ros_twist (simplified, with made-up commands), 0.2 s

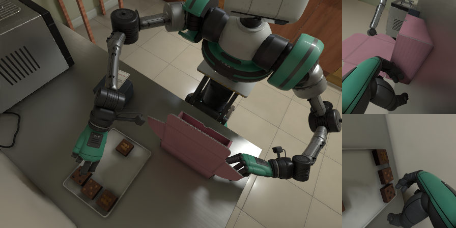R 706 -171 990, 25 -38 -89, 84 54 0, 56, tips 14 11 124, 24 82 126, 6 83 125, -10 40 66, -21 39 60. L 460 223 935, 63 -33 -70, -4 89 -46, 30, tips 15 -24 124, 24 -69 125, 6 -69 125, -10 -40 66, -22 -39 60. Base. Camera 731 106 1586, -45 -24 -86, -58 81 8

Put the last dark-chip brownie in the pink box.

right_twist: {linear: {x: 0.093, y: 0.022, z: -0.020}, angular: {x: 0.00, y: 0.05, z: -0.73}}
right_gripper: {position: 0.056}
right_thumb: {thumb_x: 0.000, thumb_y: 0.000, thumb_z: 0.000}
right_index: {index_x: 0.000, index_y: 0.000, index_z: 0.000}
right_middle: {middle_x: 0.000, middle_y: 0.000, middle_z: 0.000}
right_ring: {ring_x: 0.000, ring_y: 0.000, ring_z: 0.000}
right_little: {little_x: 0.000, little_y: 0.000, little_z: 0.000}
left_twist: {linear: {x: 0.000, y: 0.000, z: 0.000}, angular: {x: 0.00, y: 0.00, z: 0.00}}
left_gripper: {position: 0.030}
left_thumb: {thumb_x: 0.000, thumb_y: 0.000, thumb_z: 0.000}
left_index: {index_x: 0.000, index_y: 0.000, index_z: 0.000}
left_middle: {middle_x: 0.000, middle_y: 0.000, middle_z: 0.000}
left_ring: {ring_x: 0.000, ring_y: 0.000, ring_z: 0.000}
left_little: {little_x: 0.000, little_y: 0.000, little_z: 0.000}
cmd_vel: {linear: {x: 0.000, y: 0.000}, angular: {z: 0.00}}
